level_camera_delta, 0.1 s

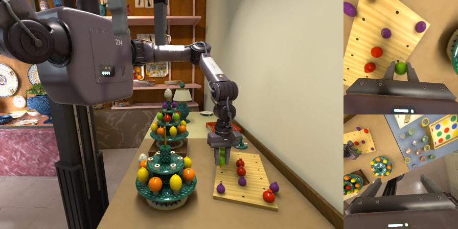R -46 -62 314, 0 100 0, -40 0 -92, 110. L 194 360 623, 0 100 0, -99 0 -13, 30. Base. Camera 1290, -1 25 97, 100 2 0

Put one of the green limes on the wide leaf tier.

R500500500500500500500 L472461479501499500470 B500500500
